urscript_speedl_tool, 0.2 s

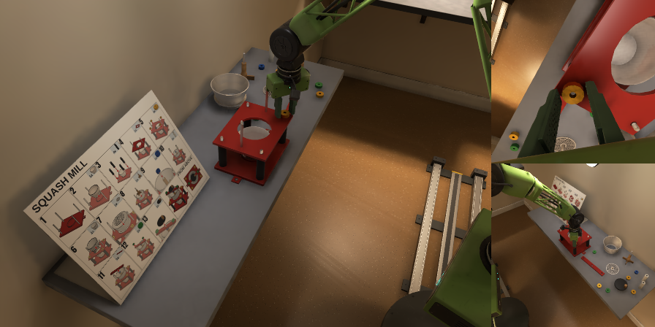R 123 736 914, 0 100 0, -92 0 -39, 35. Base. Camera 855, 1 72 70, 100 -1 0

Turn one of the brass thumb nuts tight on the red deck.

speedl(in_tool([-0.002, -0.001, -0.001, 0.00, 0.00, 0.20]), a=5)
rq_move(252)
set_base([0.000, 0.000, 0.00])
